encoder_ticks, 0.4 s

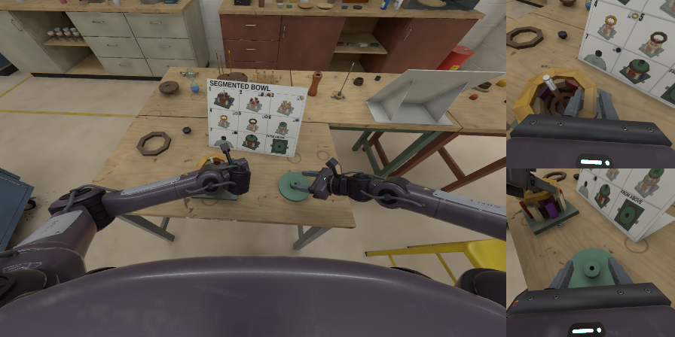R joints 57 80 -96 117 -9 3 -120, 454 -186 72, 47 63 -61, 80 -60 0, 66. L joints 46 35 -78 112 -17 -92 -71, 517 97 101, 74 27 -62, 34 -94 -1, 33. Torso joints 744. Base. Head 0 56. Camera 126 -1 643, 56 0 -83, 0 -100 0
2698,2954,952,3378,1941,2078,681,66,2567,2451,1155,3323,1857,1001,1242,33,744,0,0,2048,2048,2685

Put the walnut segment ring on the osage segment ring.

2698,2954,952,3378,1941,2078,680,66,2526,2446,1249,3358,1848,963,1180,33,744,0,0,2048,2047,2685
